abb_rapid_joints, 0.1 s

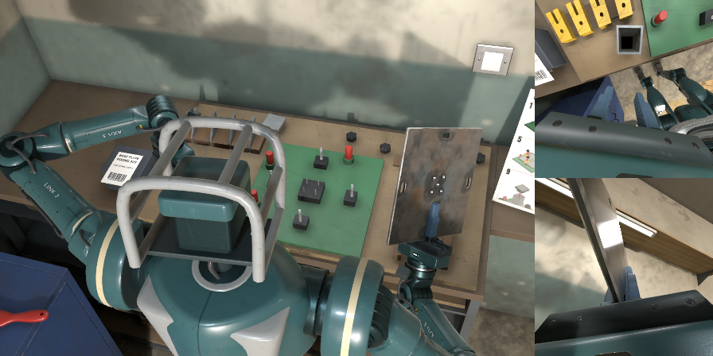R joints -6 49 -32 106 -121 -75 -71, 415 -309 217, 61 -1 80, -48 -80 36, 6. L joints 121 65 -112 123 -76 89 25, 366 264 221, -1 0 -100, -51 -86 0, 38. Torso joints 489. Base. Camera -429 -300 1280, 60 26 -76, 30 -95 -9
T_ROB_R: MoveAbsJ [-5.5,49.2,-32.0,106.0,-121.3,-75.5,-71.3], vmax, fine, tool0;
T_ROB_R: g_MoveTo 6.0;
T_ROB_L: MoveAbsJ [120.6,65.2,-111.7,123.5,-76.0,88.6,24.9], vmax, fine, tool0;
T_ROB_L: g_MoveTo 38.3;
Set_torso [488.7];
Set_base [0.0,0.0,0.0];

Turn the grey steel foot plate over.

T_ROB_R: MoveAbsJ [-2.3,50.9,-35.3,106.1,-120.1,-78.4,-47.5], vmax, fine, tool0;
T_ROB_R: g_MoveTo 0.0;
T_ROB_L: MoveAbsJ [120.7,65.7,-111.8,123.9,-76.1,88.6,24.8], vmax, fine, tool0;
Set_torso [489.6];
